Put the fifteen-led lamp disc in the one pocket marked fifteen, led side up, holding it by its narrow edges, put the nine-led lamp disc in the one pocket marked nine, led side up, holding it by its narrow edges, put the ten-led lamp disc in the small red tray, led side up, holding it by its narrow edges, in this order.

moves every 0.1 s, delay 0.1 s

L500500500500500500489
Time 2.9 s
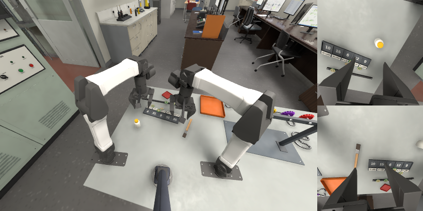C549 R531624333499600500400499509075 L476624349501600500401501511075

L505503507502502499500
L514508519506505497489
L525515534510510494500
L536522549516514492489
L542526556519517490500
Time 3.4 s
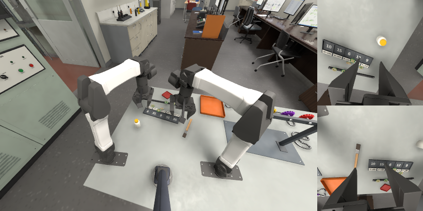C549 R531624333499600500400499509075 L479626352503600503401502515044

L545527558521518489500
L546526558522518489500
L546526557522517490500
L545529554519516492500
L543532551516514494500
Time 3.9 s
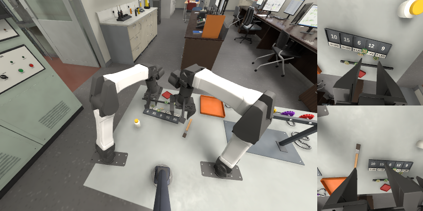C549 R531624333499600500400499509075 L493637369515597520406508534043

L539534544510510496500
L534535535504506499500
L526534524500503501500
L517531513497501502500
L508525504497501503500
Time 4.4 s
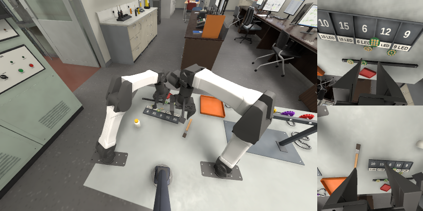C549 R531624333499600500400499509075 L506650383520595526410507543043

L502518500497500503500
L500512498
hold
L499504499499500501500
hold
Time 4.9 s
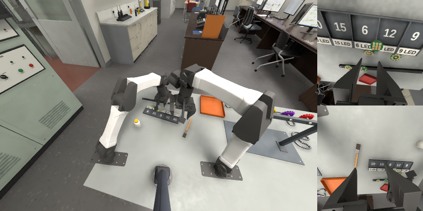C549 R531624333499600500400499509075 L507655383518596523410507543043

hold
L501504498
L503507495499501501500
L504511493498502502500
L503515493497502503500
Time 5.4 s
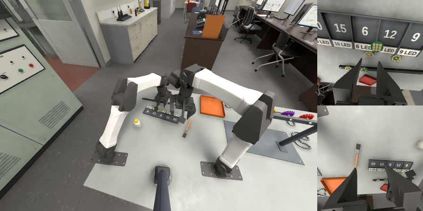C549 R531624333499600500400499509075 L508656382518596522410506544043

L502514495
L500511496498501502500
L500506498499500501495
L499504498499500501500
hold
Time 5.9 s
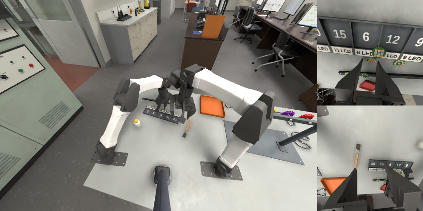C549 R531624333499600500400499509075 L508660380516597519411506545038

L500503499
hold
hold
hold
L500501499500500501497
hold
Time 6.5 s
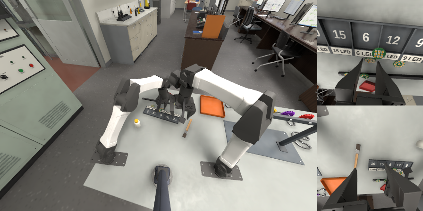C549 R531624333499600500400499509075 L508660380516597519411506545038

L500501499500500501497
hold
L499502500500500501497
hold
L499502500500500501497
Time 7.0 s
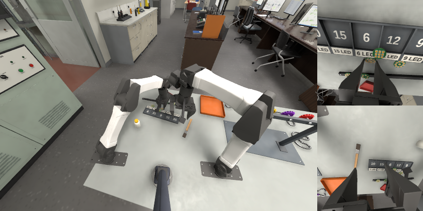C549 R531624333499600500400499509075 L508660380516597519411506545030

hold
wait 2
R507500499 L502489509504498498500
R515499498 L505478516509497495500
R527499496 L511469518516494491500
R538499496 L516465515521492489500
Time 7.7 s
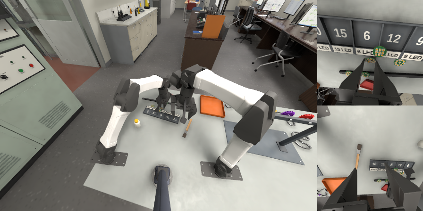C549 R533624333499600500401499511075 L509658382517596522411506545029

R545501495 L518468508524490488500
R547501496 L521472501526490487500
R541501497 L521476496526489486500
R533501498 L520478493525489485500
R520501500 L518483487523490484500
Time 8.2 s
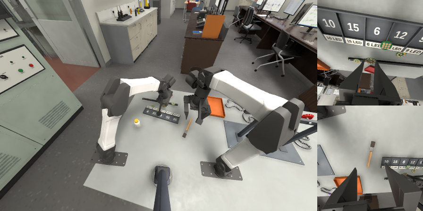C549 R550624331500600499401500512075 L513648377525585547408505539029

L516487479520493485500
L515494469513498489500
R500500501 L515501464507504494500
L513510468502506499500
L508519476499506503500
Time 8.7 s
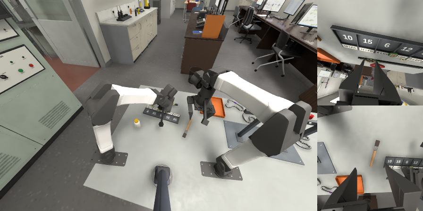C549 R553624331500600500400500510075 L517648365532575557409508540029

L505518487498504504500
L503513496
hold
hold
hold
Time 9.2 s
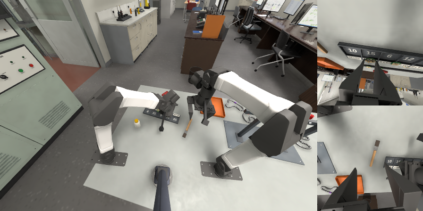C549 R553624331500600500400500510075 L518654360532578554410506544029

L502503502500500501500
L502506502
L502511502499500503500
L501514501499500503500
L501514501499500503500
L499512501499500503500
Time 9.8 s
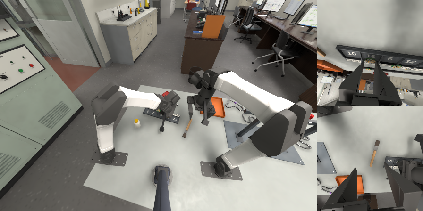C549 R553624331500600500400500510075 L519657360530580552410504544029

L500509502
L501505502
L501504501500500501500
hold
hold
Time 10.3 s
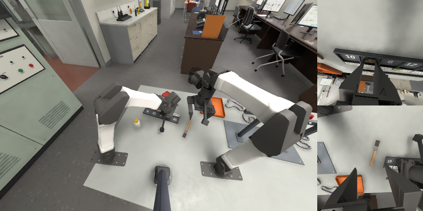C549 R553624331500600500400500510075 L519659360529580552410504544029

hold
L499504500500500501506
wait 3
L497503499
L492497494498501502500
L485490490495503504500
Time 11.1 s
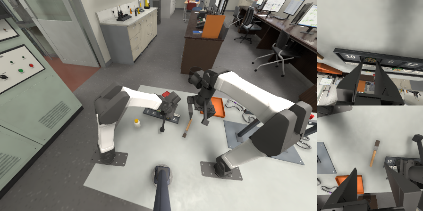C549 R553624331500600500400500510075 L519659360529580552410504544035

L479486487489505509500
L476484487483506512503
L475484492478506515500
L472487494474505517500
L470492495471504518500
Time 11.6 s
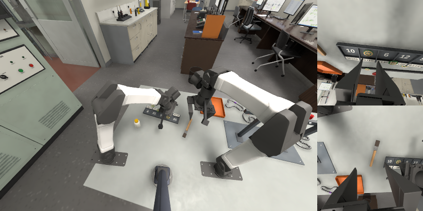C549 R553624331500600500400500510075 L516652362526587543411504546038

L470494495471503517505
L471496499472502514500
L472498503474500512500
L470501513480496508500
L468506519486493506500
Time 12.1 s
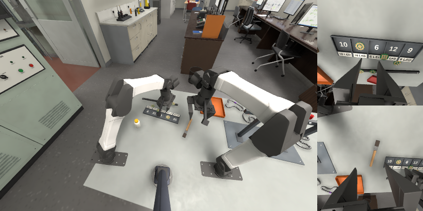C549 R553624331500600500400500510075 L510648367515597521411504545043

L471512519491492505500
L479516516495493504500
L489516510
L496512504498498502500
hold
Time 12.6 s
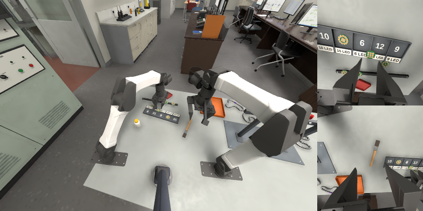C549 R553624331500600500400500510075 L501653375508599510407503535043

hold
L501502501
hold
L501503501
L502505500499500500500
L504508499499500501500
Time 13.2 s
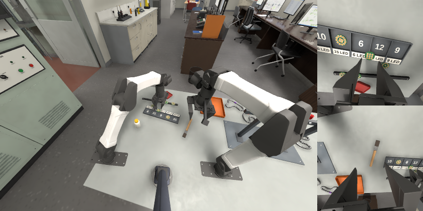C549 R553624331500600500400500510075 L501654375507599510406503535043

L504512499498500501500
L503515499498500502500
L502515500498500502500
L502513500498500501500
L502509501
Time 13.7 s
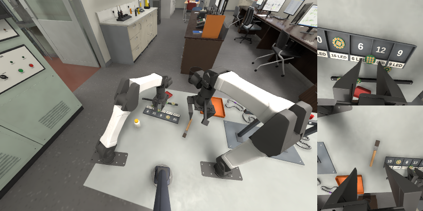C549 R553624331500600500400500510075 L501659374505600507407502536043

L502505501499500500495
hold
hold
hold
L501503501500500500497
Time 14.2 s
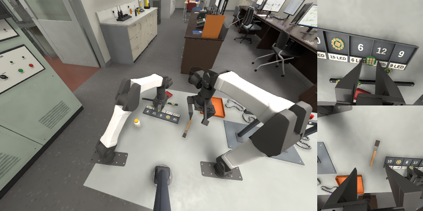C549 R553624331500600500400500510075 L502659374504600506407502536038

hold
L501503502500500500497
hold
L501503502501500500497
hold
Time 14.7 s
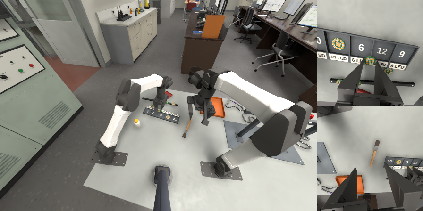C549 R553624331500600500400500510075 L502659374504600505407502536030

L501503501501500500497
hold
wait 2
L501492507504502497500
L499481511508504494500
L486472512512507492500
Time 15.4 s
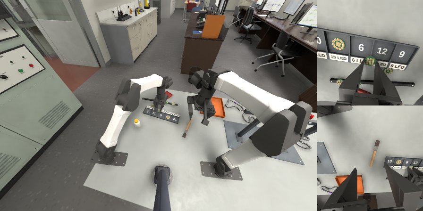C549 R553624331500600500400500510075 L502659375505600506407502536029

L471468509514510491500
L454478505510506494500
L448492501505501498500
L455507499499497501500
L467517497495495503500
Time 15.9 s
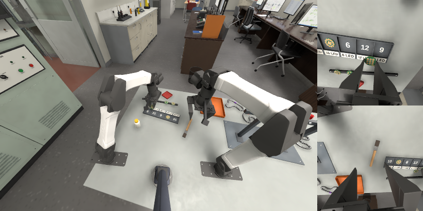C549 R553624331500600500400500510075 L485651375510598515408504538029

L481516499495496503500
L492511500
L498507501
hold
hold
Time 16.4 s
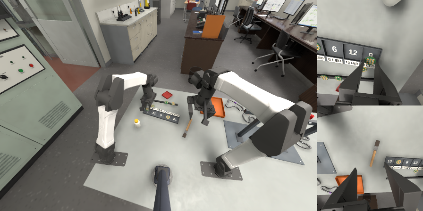C549 R553624331500600500400500510075 L480655375507599511406503535029

hold
L505501508508500497500
L509501514515499494500
L508502513519499493500
L506504512519499493500
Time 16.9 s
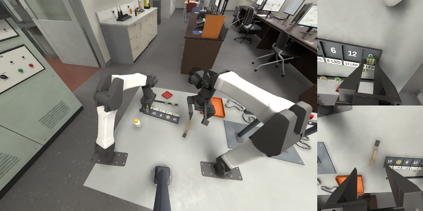C549 R553624331500600500400500510075 L481656374508599515406503535029

L503510506512499496500
L500514501504500499500
L500513500
L500509501499500501500
hold
